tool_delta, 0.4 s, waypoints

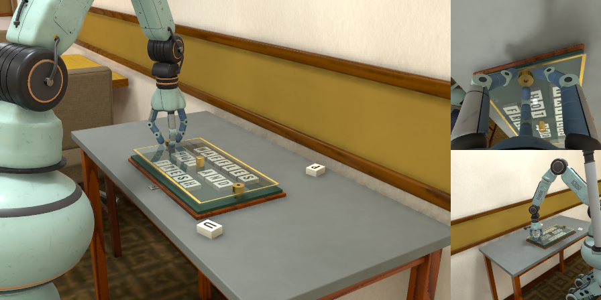R -153 449 1327, 1 100 0, 97 0 -25, 35, tips 0 -25 147, 23 13 146, -22 13 147. Base. Camera 498, 0 34 94, 100 0 0

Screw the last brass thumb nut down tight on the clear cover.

R500500500500500500486t500508500i494497500m506496500 B500500500
